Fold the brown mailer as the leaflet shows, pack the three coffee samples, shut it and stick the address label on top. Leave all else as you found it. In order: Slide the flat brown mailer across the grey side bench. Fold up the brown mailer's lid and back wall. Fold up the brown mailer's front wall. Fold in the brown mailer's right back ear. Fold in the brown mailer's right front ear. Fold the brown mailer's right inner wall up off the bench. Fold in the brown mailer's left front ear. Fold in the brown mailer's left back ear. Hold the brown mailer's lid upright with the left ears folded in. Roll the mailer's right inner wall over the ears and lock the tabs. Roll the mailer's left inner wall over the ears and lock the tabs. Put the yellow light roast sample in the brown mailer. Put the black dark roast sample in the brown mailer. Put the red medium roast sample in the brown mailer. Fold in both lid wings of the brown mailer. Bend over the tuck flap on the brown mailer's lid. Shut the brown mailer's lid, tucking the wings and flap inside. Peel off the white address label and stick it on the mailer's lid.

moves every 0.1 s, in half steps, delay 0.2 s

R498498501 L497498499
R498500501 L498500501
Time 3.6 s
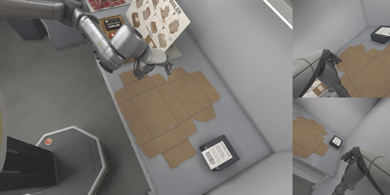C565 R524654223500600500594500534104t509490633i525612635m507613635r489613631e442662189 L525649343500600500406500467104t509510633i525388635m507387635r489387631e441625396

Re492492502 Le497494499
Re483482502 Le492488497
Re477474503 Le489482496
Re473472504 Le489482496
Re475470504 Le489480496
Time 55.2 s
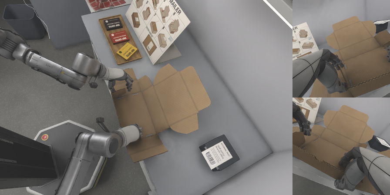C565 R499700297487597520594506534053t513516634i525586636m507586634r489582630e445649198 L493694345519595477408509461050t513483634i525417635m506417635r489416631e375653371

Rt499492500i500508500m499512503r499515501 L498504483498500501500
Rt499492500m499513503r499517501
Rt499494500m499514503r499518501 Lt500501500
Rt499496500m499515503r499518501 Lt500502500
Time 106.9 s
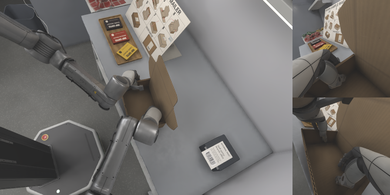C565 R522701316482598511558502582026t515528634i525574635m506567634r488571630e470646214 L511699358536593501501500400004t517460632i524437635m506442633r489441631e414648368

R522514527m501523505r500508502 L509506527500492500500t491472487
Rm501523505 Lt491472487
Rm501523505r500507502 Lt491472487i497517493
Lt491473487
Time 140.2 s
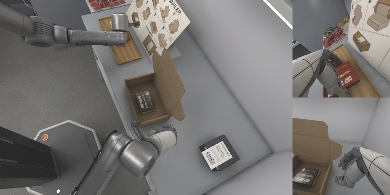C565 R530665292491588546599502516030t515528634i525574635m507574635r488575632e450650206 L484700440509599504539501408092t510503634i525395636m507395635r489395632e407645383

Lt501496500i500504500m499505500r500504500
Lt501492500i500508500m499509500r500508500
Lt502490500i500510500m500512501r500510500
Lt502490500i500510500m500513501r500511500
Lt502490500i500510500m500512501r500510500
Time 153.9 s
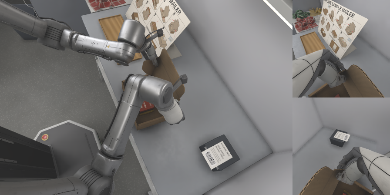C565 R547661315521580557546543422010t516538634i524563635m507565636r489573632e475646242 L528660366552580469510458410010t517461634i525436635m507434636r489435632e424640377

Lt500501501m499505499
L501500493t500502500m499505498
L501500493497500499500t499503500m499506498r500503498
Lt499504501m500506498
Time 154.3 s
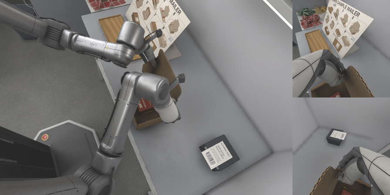C565 R544661315523580556541544420011t516538634i524563635m507567637r489573632e476645243 L527660365553580471515457411010t517459634i525434636m507432637r488437631e424640377

Li500502499m500507498
R499500503500496500500t500499500i501501500 L502500495500502500500t499505501i500500499m500505498r501499499
R506500499499488498500t499495500i501505501m499501499r500502500 L504500503502510499500t499508500i500496499m500501497r501496500
R513500496498478496500t498487500i501513501m499509499r500506500 L505498511505520497500t498511500i500492500m500498498r501491500
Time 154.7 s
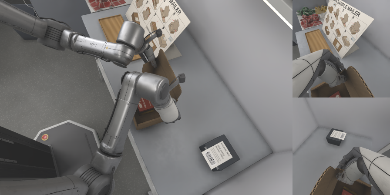C565 R544661315522580556542544420012t516537634i524563635m507567637r489573632e476645242 L527660365553580470515457411014t516464635i525435635m506433636r489437630e424640377

R512500492497472495500t497483500i500518500m500516499 L503498514507528496500t499506499m500497498r500492501
R505498488498470492500t498485500r500506499 L496496513509534496500t500501500i500497501m500497500r500493501
R501494488498470492500t498490500m500507500r500507499 L491496509509536496500m500497501
R498492487498472492500t499497500r500504500e514490457 L488494508508536494500r499499501e477486547
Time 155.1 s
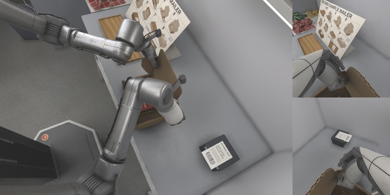C565 R547662314515581557558540429043t514521634i525580635m507581635r489580632e478644235 L527660367548580465496462408027t515472634i525427635m506430634r489427631e421638384

R497488490498472492500i500501500e514488457 L488488508507536492500r499501500
R497480490500472491500t500501500e513486460 L489480510507536492500m500499501
R496462487501472493500t500501500 L487460509507534492500r500501500
R495442480499474494500 L481442512507534492500
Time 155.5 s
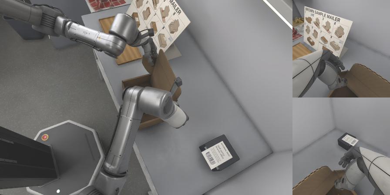C565 R546659312507581558574535443049t513518634i525583635m507583635r489584632e481642226 L525658369541581458469469410027t515471635i525428636m506428635r488427631e415635394

R495428476499476494500 L478430513505532493500
R494428474502478495500 L477426516505530493500
R497452477512490501500e510488470 L483440511513526494500
R503480479520506508500e489502479 L489462501520524495500e502468535
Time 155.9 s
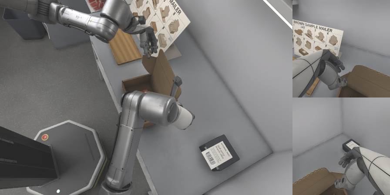C565 R545645307500581559585531458048t513518634i525583635m507583635r489584632e485638218 L521644371535581453447476419027t515471635i525428636m507428636r489427631e411629404

R505494479524512513500 L493472495524526495500
R504496482524512513500 L496472496524526495500
R503496483524512513500 L494472496524524495500
R503496483524512513500 L493470495526524494500
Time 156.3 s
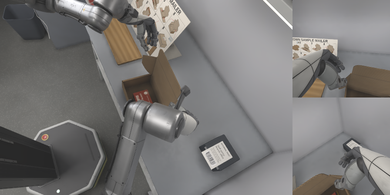C565 R546643304498571570581542459048t513518634i525583635m507583635r489584632e482639215 L519638371531586460433490426027t515471635i525428636m507428636r489427631e411624410

R503496483524512513500 L498472487525524492500
R503496483521510512500 L506470481527522491500
R501498488513506507500 L514470475527520491500
L520470468527520491500
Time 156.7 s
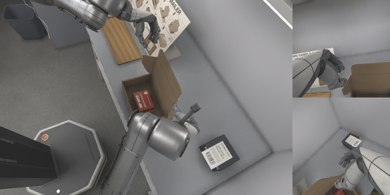C565 R547641301499557582572557461048t513518634i525583635m507583635r489584632e476642213 L519632370529591472421507439027t515471635i525428636m507428636r489427631e412619414

L522472464528520488500
L523476462528518488500e539482494
L528490453523514488500e542492481
L534506443519510488500e543508465
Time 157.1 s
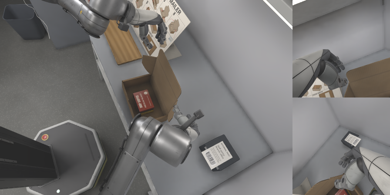C565 R547641300499554584570560462048t513518634i525583635m507583635r489584632e474643213 L525626363534593489414527457027t515471635i525428636m507428636r489427631e422614413

L537514439519510488500e544514458
L536514442516508487500e540512460
L520508463509504491500e523508475
L504502489503502496500e507502492
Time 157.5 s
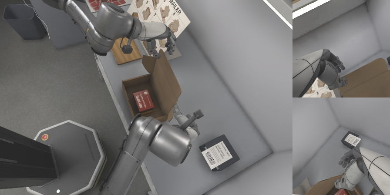C565 R547641300499554584570560462048t513518634i525583635m507583635r489584632e474643213 L533628351541591500414539468027t515471635i525428636m507428636r489427631e431616405

L496498502
hold
hold
hold
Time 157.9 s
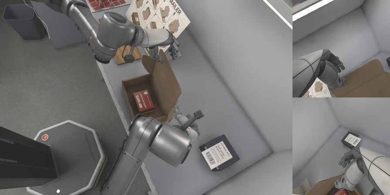C565 R547641300499554584570560462048t513518634i525583635m507583635r489584632e474643213 L534629349543590501414541469027t515471635i525428636m507428636r489427631e432616404

R497498499
L496496500
hold
hold
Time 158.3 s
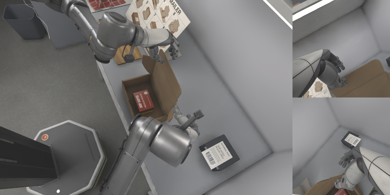C565 R547641300499554584570560462048t513518634i525583635m507583635r489584632e474643213 L534629349543590501414541469027t515471635i525428636m507428636r489427631e432616404

hold
L495514498t500497500i500503500m500502500r500502500
L489528496500502500500t501494500i500506500m500506500r500505500
L489532496i500506500r500505500
L493526499t501495500i500507500m500506500r500505500
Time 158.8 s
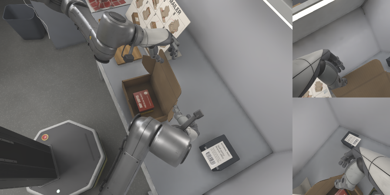C565 R547641300499554584570560462048t513518634i525583635m507583635r489584632e474643213 L533631349543590501414541469024t515469635i525429636m507429636r489428631e430618404

L497514499t501495500i500507500m500506500r500505500
Lt501495500i500507500m500506500r500505500
Lt501495500i500507500m500506500r500505500
Lt501495500i500507499m500506500r500505500
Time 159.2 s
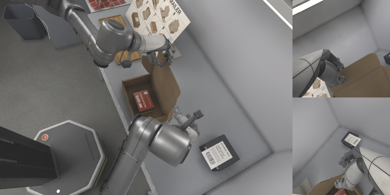C565 R547641300499554584570560462048t513518634i525583635m507583635r489584632e474643213 L533635349543590500414541470011t516463635i525437636m507436636r489434631e429619403

Lt501495500m500506500r500505500
Lt500496498i499505498m500501499r500507500
Lt501489496i498508497m500501498r500508500
L496500500501500497500t502483493i497511496m500503497
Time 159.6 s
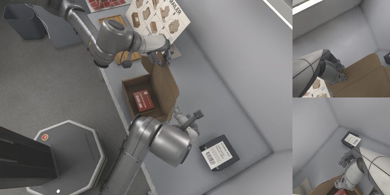C565 R547641300499554584570560462048t513518634i525583635m507583635r489584632e474643213 L533635349543590500414541470001t517460635i526442636m507443636r489440631e429620403

L485504496504500487500t502482493r500504498
L474508493508500476500t502482493m499504498r500505498
L470510490511500472500t502483494i498511496e462532495
L471514492510500470500t501483494r501505498e461530493
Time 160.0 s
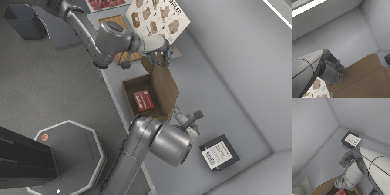C565 R547641300499554584570560462048t513518634i525583635m507583635r489584632e474643213 L532636348546589502416545471000t517458634i525443636m507443635r488444633e427621403

R498498501 L474520493510500470500t501483494r501506497e457534490
L474524493510500470500t501483494i497512495m500503499e458534487
L477530494510500470500t501484494e460532487
L482536496510500470500t502484494m500504498r500505498e464528487
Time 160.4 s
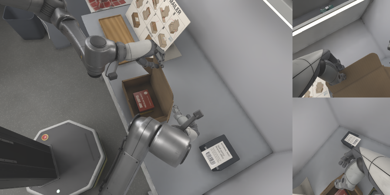C565 R547641300499554584570560462048t513518634i525583635m507583635r489584632e474643213 L526637346566574509429566475000t517458634i526443636m506443635r489444633e416630401

L485540496510500470500t501484494e470524486
L487542497510500470500t501486495e478520487
L489544496511500472500t501486495e486516485
L492542497509500473500t501486495e495512485
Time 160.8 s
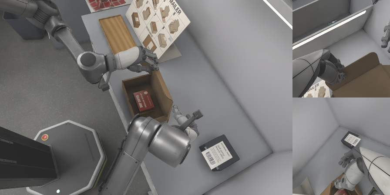C565 R547641300499554584570560462048t513518634i525583635m507583635r489584632e474643213 L522640345580559514444580480000t518455633i526442636m506442635r489442633e410634399

L493540499508500471500t501484494i497512495e504508485
L496538500510500470500t502484494i497511496
L498536501511500472500t502483493
L501534502508502476500t502483493m500504498
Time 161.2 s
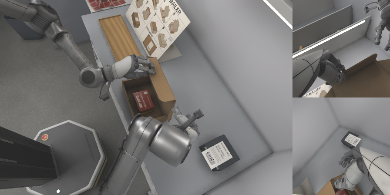C565 R547641300499554584570560462048t513518634i525583635m507583635r489584632e474643213 L521647345590539518463592487000t517458634i526443636m506442635r489442633e408636396

L501524502504502485500t502483494r500506497
Lt502482493i498510496
Lt502482493r500506498
Lt502482493r500505498
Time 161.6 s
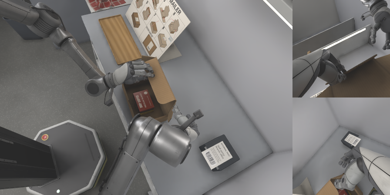C565 R547641300499554584570560462048t513518634i525583635m507583635r489584632e474643213 L521652345596519519481598494001t517459634i525443636m506441635r488442633e412638392

Lt502486495i498508497m500504499r500504498
L501498502t501495499i499503499m500501500r500502499
L501490502t500501500i499500500m500499500r501500500
L501480502496500513500i500499500r500499500
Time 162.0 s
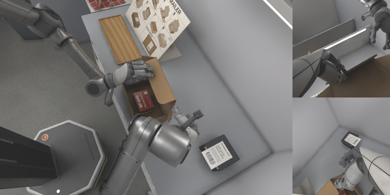C565 R547641300499554584570560462048t513518634i525583635m507583635r489584632e474643213 L521652345596520519481598494001t517459634i526442636m506441635r488441633e412638393

L501474502491500522500t500501500m500499500
L498472501490500525500t500501500i500499500m500499500r500499500
L496472500490500525500t499503500i500498500m500497500r500497500
L487470497488504526500t499506500i500490500m500493500r500496498
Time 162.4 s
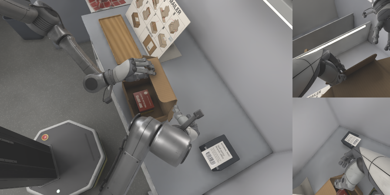C565 R547641300499554584570560462048t513518634i525583635m507583635r489584632e474643213 L521648345593531518470595490004t517460634i526440637m506439635r488440633e410637395

L478470496487506524500t499509500i500487498m500491500r500489498
L470474499487508520500t498511500i499486498m500489500r500486500e479488526
L466478504490508516500t498511500i499490499m500489500r500489500e479484530
L466480508489508514500t498511500i499492500m500489500r500490500e477484530
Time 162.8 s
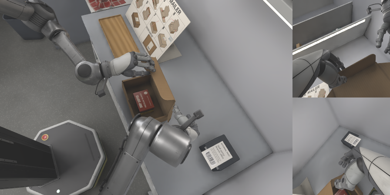C565 R547641300499554584570560462048t513518634i525583635m507583635r489584632e474643213 L518643344586550512452586483021t516467634i526430635m506431635r488431631e405636398

L468482512487506515500t498510500i500493501m500491500r500492499e477484530
L477484525484502517500t499506500m500495500e480480528
L487488538479498521500t500502500i500498500e485478528
L493490544476496523500e488476530
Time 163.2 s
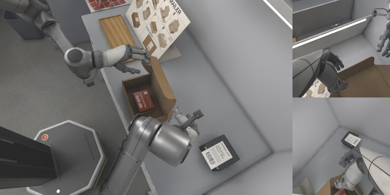C565 R547641300499554584570560462048t513518634i525583635m507583635r489584632e474643213 L511640346579561502441578478046t513481634i525418636m506418635r488418631e400633405

L491492545474494524500e491472531
L491492545474494524500e492466533
L492492542476496523500e493462535
L492490542476496523500e496460536
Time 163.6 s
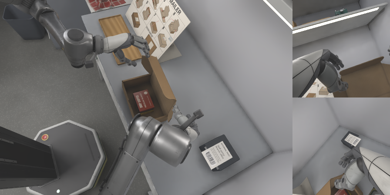C565 R547641300499554584570560462048t513518634i525583635m507583635r489584632e474643213 L509639355567574491429560463048t513481634i525417635m506417635r488417631e396627412

L491492545476496523500e495456538
L491492545476496523500e495450538
L493492544476494523500
L498494532475490521500
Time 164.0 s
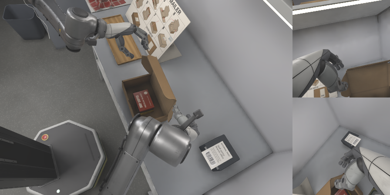C565 R547641300499554584570560462048t513518634i525583635m507583635r489584632e474643213 L507638364554581478421538452048t513481634i525417635m506417635r488417631e394618420

L506498521473488518500
L512500514473486513500
L513500513472484512500
L514500511472484512500
